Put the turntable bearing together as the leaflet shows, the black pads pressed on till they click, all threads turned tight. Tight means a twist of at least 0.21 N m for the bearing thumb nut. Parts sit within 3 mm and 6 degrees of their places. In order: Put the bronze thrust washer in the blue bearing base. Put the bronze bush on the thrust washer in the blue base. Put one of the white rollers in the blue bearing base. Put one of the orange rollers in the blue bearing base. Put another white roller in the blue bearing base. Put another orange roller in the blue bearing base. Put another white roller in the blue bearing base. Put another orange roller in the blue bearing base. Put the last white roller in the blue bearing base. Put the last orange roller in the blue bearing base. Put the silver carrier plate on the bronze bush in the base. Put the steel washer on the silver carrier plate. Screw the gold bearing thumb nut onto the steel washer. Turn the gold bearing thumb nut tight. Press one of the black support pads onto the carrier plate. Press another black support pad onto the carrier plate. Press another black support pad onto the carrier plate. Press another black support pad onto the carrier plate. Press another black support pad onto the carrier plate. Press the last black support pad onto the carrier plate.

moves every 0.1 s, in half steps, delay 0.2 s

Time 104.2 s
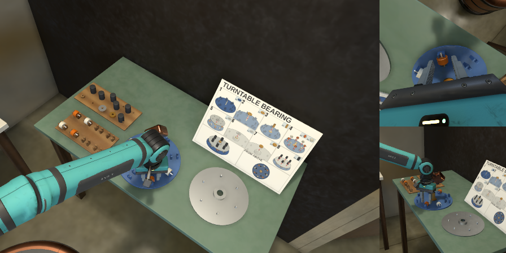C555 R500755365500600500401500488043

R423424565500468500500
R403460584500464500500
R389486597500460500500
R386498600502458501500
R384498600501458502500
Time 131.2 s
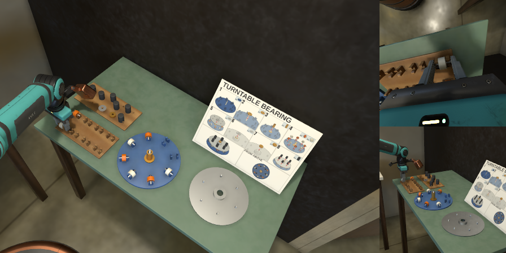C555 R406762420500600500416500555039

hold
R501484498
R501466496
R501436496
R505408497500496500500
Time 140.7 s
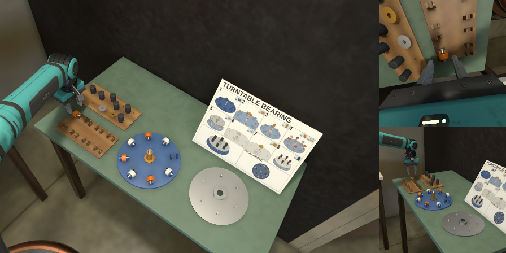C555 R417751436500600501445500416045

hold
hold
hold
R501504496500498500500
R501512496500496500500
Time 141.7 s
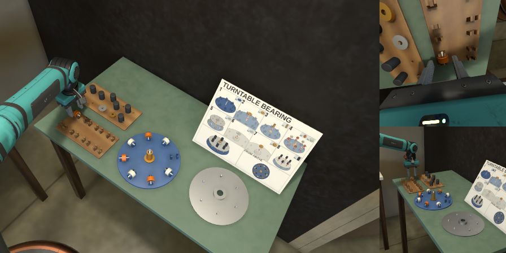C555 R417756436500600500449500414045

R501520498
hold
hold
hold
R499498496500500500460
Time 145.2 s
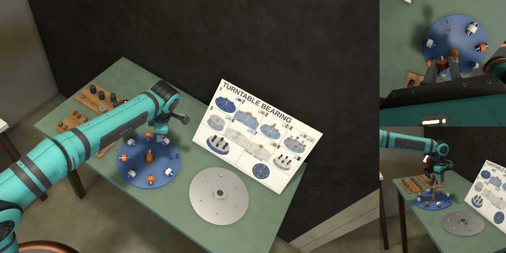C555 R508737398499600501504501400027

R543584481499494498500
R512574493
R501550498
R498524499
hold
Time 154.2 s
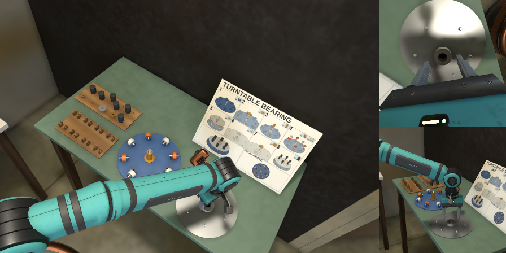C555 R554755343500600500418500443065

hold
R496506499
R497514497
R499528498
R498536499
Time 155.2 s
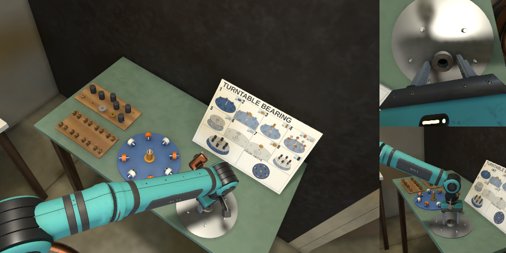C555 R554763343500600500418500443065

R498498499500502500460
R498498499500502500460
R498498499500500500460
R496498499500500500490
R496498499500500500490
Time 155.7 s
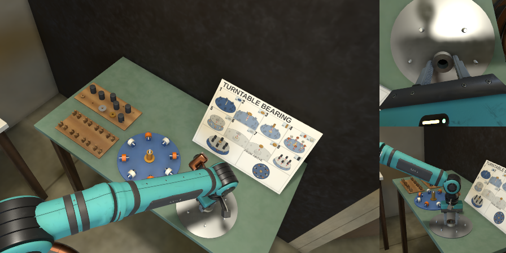C555 R554764343500600500418500443049

R496498499500500500490
hold
hold
hold
hold
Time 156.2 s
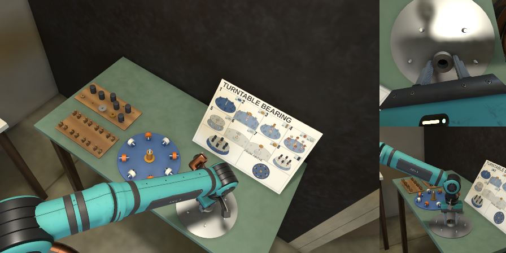C555 R554764343500600500418500443049

R498486499
R498470499
R498438499
R496410501
R490384505
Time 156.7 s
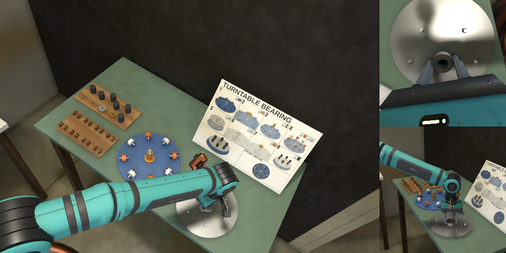C555 R554762343499600500418499443049

R479380515
R457400535
R430430555
R411460570
R404480574500498500500
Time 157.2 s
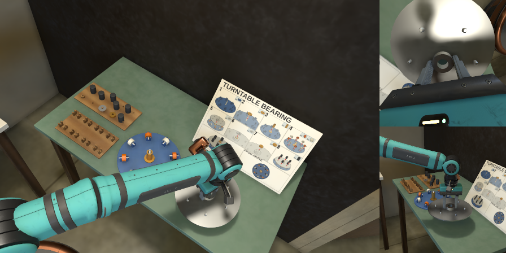C555 R549740347500600500418500443049

R401490576
R401496578
R401494578
R398494579
R399494577
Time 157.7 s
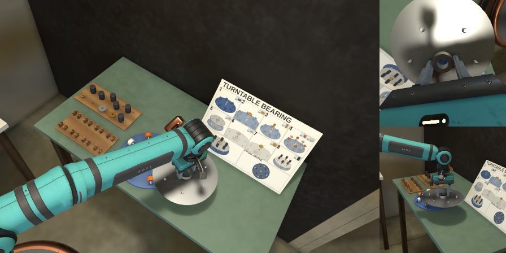C555 R528737364500600499418500443049

R398494579502498501500
R401498578
R404504574
R422526561
R444548542
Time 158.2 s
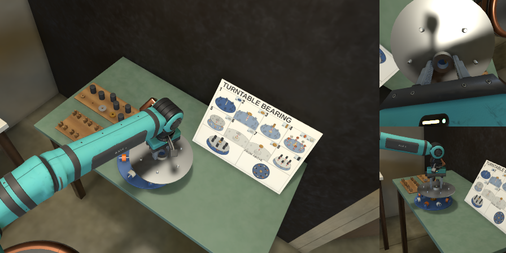C555 R506737382500600500418500442049

R471554521
R488542507
R498520499
hold
hold
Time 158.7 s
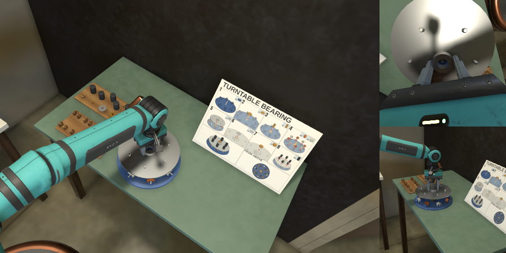C555 R496747389500600500418500442049

hold
hold
hold
hold
hold
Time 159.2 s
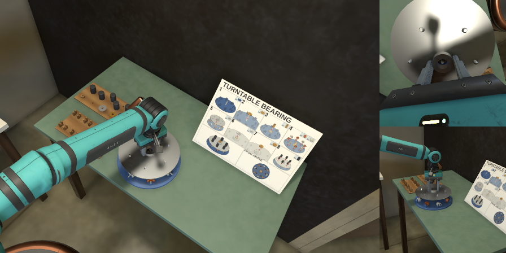C555 R497747389500600500418500442049

hold
hold
R499496498
R499500498
R501504498
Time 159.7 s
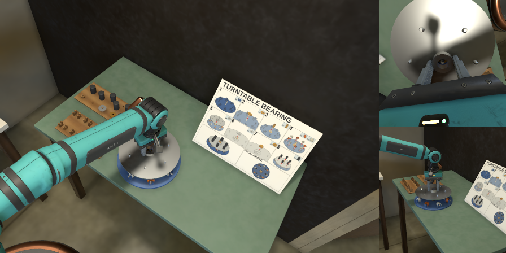C555 R497748389500600500418500442049

R500506500
R498506499
R499506498
R499504498
R499504498
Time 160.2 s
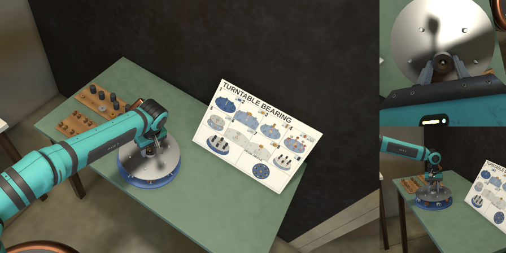C555 R497750389500600500418500442049

R498504499
R498506499
R498506499
R499506498
R499506498
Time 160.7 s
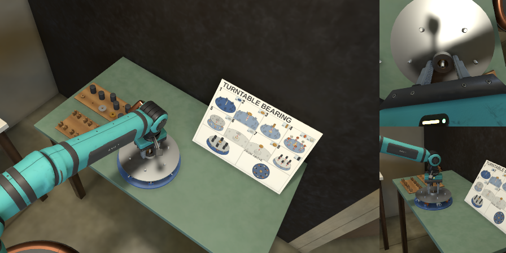C555 R497753389500600500418500442049

R499504498
hold
hold
hold
R500500500500500500515
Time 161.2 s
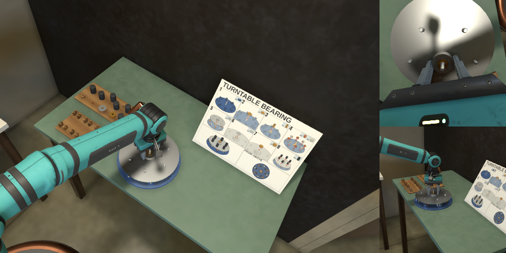C555 R497754389500600500418500442049

hold
hold
hold
hold
hold
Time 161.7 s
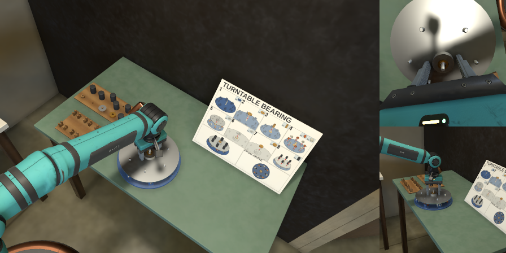C555 R497755389500600500418500442064

R499484498
R496466499
R490436505
R477416521501498498500
R450424552501494498500
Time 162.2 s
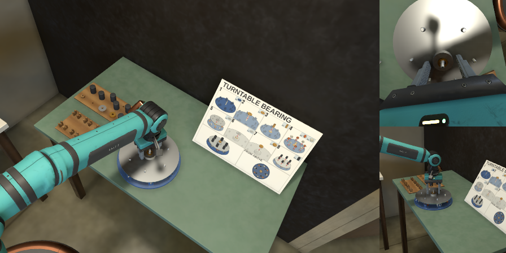C555 R497751389500600500418500442064

R420446581500490500495
R399474604500486500500
R391490612500484500497
R388498613500484500500
R386498613499484502497
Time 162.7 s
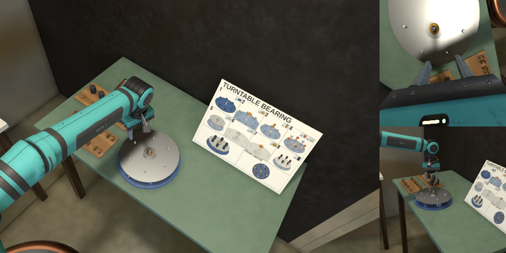C555 R482739405501600500422500437055

R388498613501484502500
R388500613501484502500
R388502613502484501500
R392510608502486501500
R412536589502490501500
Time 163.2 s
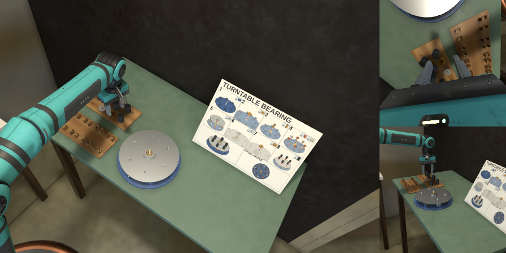C555 R457739431500600499431500428052

R438560563501494502497
R467564534
R486548513
R496524501
R499508498
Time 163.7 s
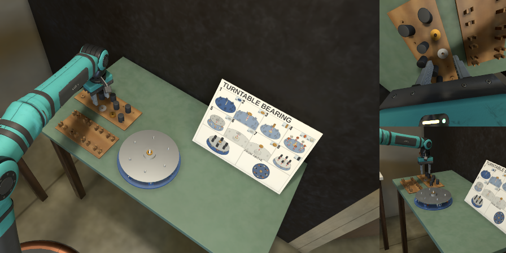C555 R442749447500600499435500424049

hold
hold
hold
hold
hold
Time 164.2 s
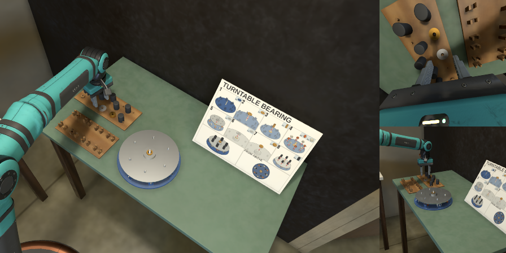C555 R441751447500600500435500424049

hold
hold
R503498497
hold
R501496496
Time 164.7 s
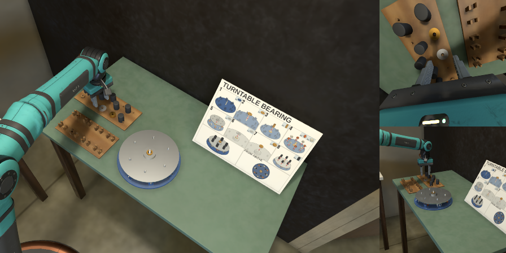C555 R441751447500600500435500424049

hold
hold
hold
hold
hold
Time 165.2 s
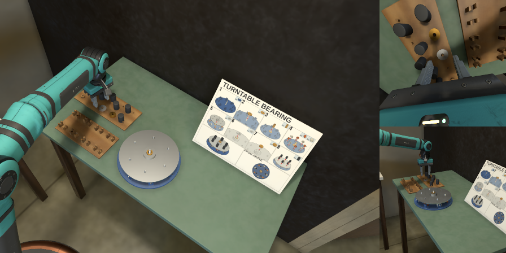C555 R441751447500600500435500424049

R501504496
R501512496
R501526498
R501536498
R501540498
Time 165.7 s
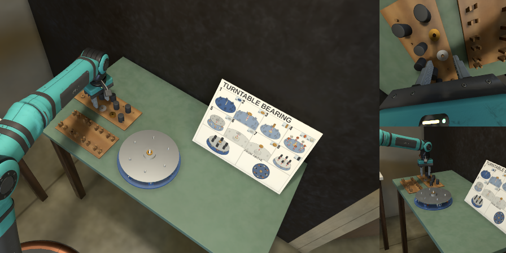C555 R441752447500600500435500424049

R501536498
R501528498
R501520498
hold
hold
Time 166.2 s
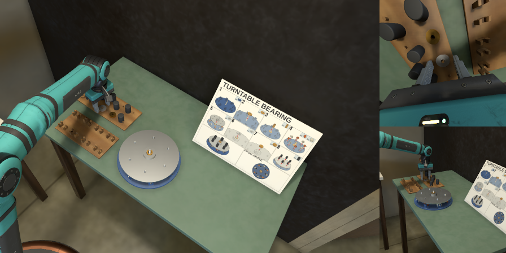C555 R441761447500600500435500424049

hold
R501498496501500498460
R501498496500500500460
R499498498500500500460
hold
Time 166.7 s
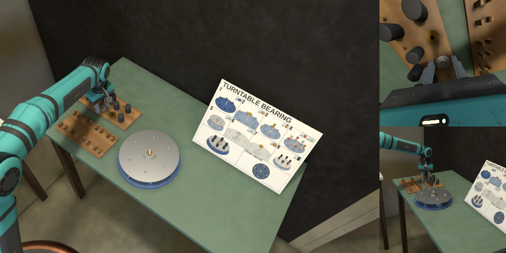C555 R442762447500600500435500424033

hold
R501496498
hold
hold
R501486498
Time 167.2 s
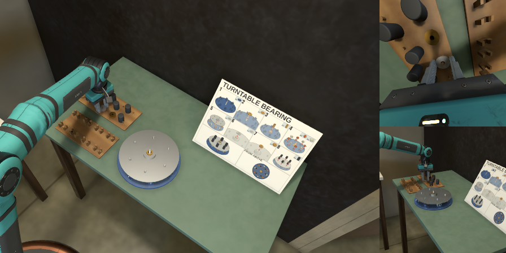C555 R441762447500600500435500424033

R501470496
R501442496
R502418494
R513402485
R527398470
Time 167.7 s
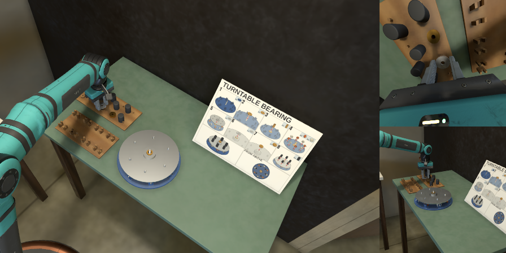C555 R442756447500600500435500424033

R551420446
R569450428
R581478415
R584492410
R587496408
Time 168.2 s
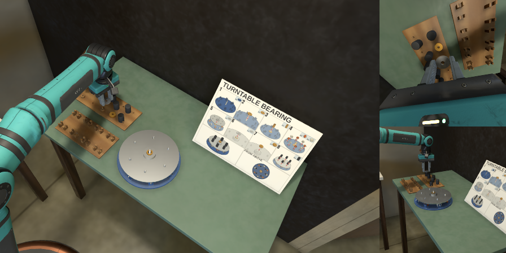C555 R451739437500600500435500424033

R587498408
R587496408
R587498408
R586496410
R586498410
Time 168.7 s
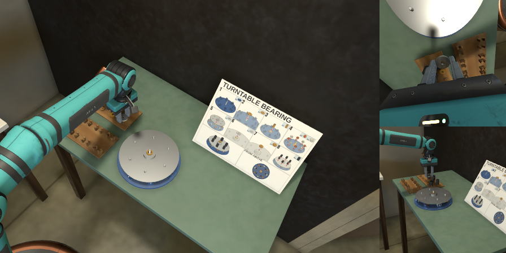C555 R471738417500600500435500424033

R584498410
R584500410
R576506418
R566518431
R542526456
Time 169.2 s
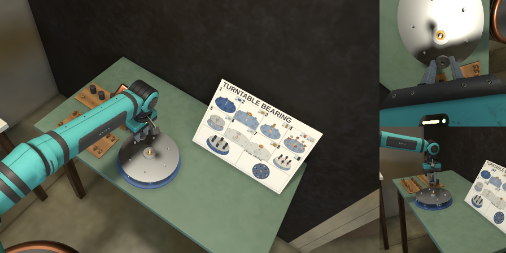C555 R490738397499600500435500424033

R521528479
R504518493
hold
hold
hold
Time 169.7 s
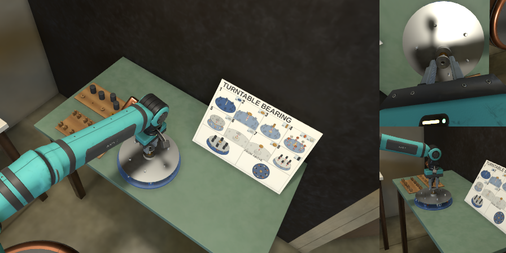C555 R497744389500600500435500424033

hold
hold
R498498499
R498498501
hold
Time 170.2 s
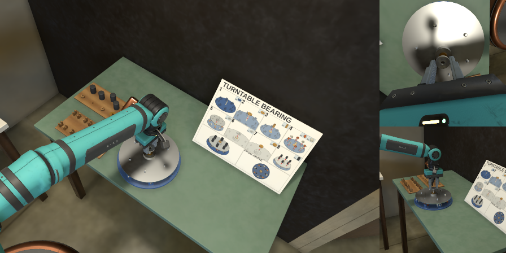C555 R497744389500600500435500424033

hold
hold
hold
hold
hold
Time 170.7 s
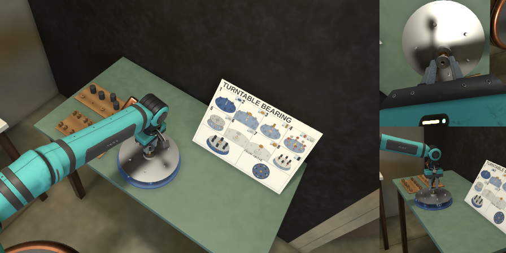C555 R497744390500600500435500424033

hold
hold
R499500498
R499504496
R499506496
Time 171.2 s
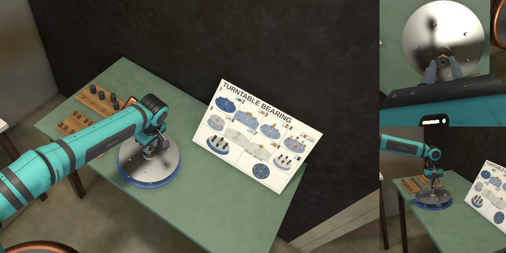C555 R497744390500600500435500424033

R499508498
R499508498
R498510499
R498508499
R498508499
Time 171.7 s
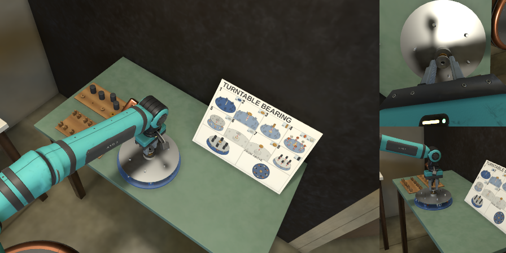C555 R497746389500600500435500424033

R501508498
R501510498
R499510498
R498508499
R498508499
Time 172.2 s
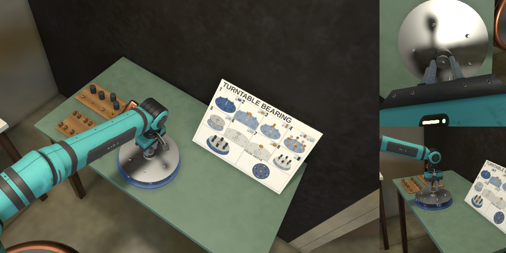C555 R497749389500600500435500424033

R498508499
R499506498
R499502498
hold
hold
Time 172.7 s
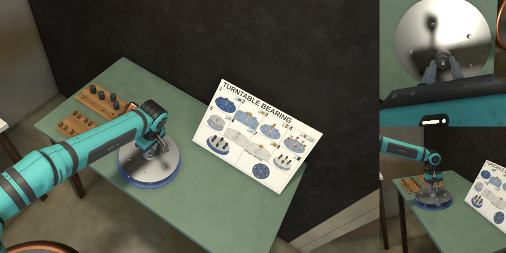C555 R497751389500600500435500424033

R500498500500502500516
hold
hold
hold
hold
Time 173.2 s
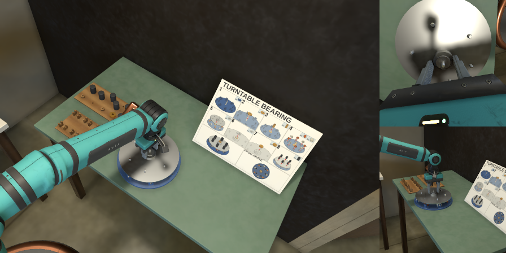C555 R497751389500600500435500424049

hold
R499484498
R496468499
R490438507
R477420522500502500500
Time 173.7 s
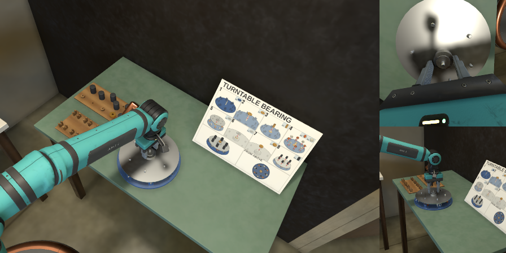C555 R497750389500600500435500424049

R448430556500510500500
R421458587500516500497
R401486611500522500500
R395498618500522500500
R393502619502524501500
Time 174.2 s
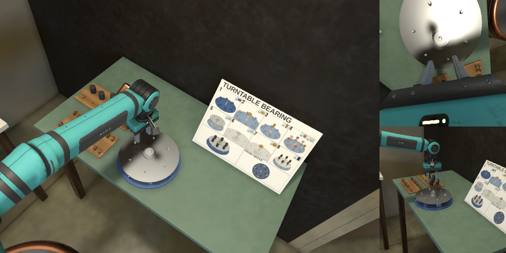C555 R487737401500600500430500429046

R393504619502524501500
R393508617502524501500
R397516612502522501500
R416540590502516501500
R442562564502510501500
